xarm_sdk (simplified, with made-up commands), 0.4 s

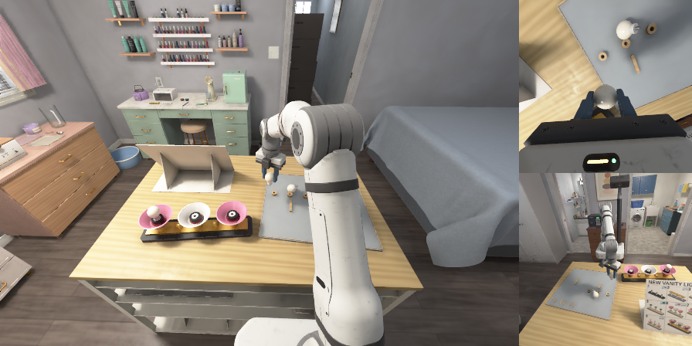R 632 129 986, 0 -1 -100, -47 -88 1, 41. Base. Camera 9 153 1514, 78 2 -63, 3 -100 0
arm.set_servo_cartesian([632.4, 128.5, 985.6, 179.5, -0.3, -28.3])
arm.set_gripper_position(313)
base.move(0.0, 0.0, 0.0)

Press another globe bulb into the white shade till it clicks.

arm.set_servo_cartesian([590.5, 219.6, 989.4, 179.7, 0.2, -18.0])
arm.set_gripper_position(262)
